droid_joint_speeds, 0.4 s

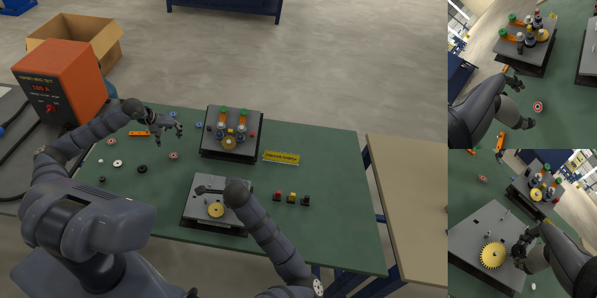R joints 53 25 -53 123 40 -97 43, 471 -30 111, 0 0 -100, 89 45 0, 26, tips 15 25 124, 24 66 125, 6 66 125, -10 43 56, -22 41 51. L joints 51 60 -37 105 68 -74 13, 563 312 133, 0 0 -100, -94 34 0, 70, tips 15 -4 125, 24 -89 125, 6 -90 125, -10 -40 66, -21 -39 60. Torso joints 670. Base. Camera 8 -259 938, 58 33 -74, 53 -85 4

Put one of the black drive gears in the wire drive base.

[-0.08, 0.02, -0.05, -0.02, -0.09, 0.09, -0.01, 0.88, 0.000, 0.000, 0.000, 0.000, 0.000, 0.000, 0.000, 0.000, 0.000, 0.000, 0.000, 0.000, 0.000, 0.000, 0.000, 0.00, 0.00, 0.00, 0.00, 0.00, 0.00, 0.00, 0.27, 0.000, 0.000, 0.000, 0.000, 0.000, 0.000, 0.000, 0.000, 0.000, 0.000, 0.000, 0.000, 0.000, 0.000, 0.000, 0.000, 0.000, 0.000, 0.000]
